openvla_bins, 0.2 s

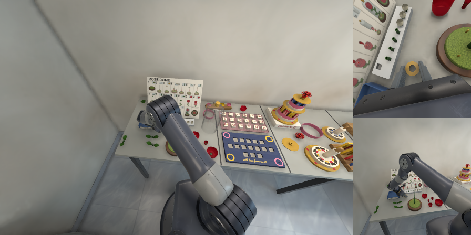R -78 78 899, 51 35 78, 40 71 -58, 35. Base. Head 6 50. Camera 779, 0 -64 -77

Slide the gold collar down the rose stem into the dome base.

128 113 105 128 134 135 77 128 128 128 128 128
